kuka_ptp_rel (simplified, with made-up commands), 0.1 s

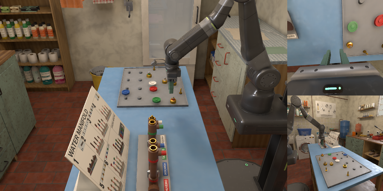R joints -3 31 98 0 51 3, 492 -41 141, 0 1 -100, 0 -100 -1, 30. Torso joints 496. Base. Camera 602 1077 791, 2 -85 -52, -100 -1 -3

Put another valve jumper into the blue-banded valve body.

PTP_REL {A1 2.75, A2 0.37, A3 1.09, A4 0.00, A5 -1.46, A6 -2.75}
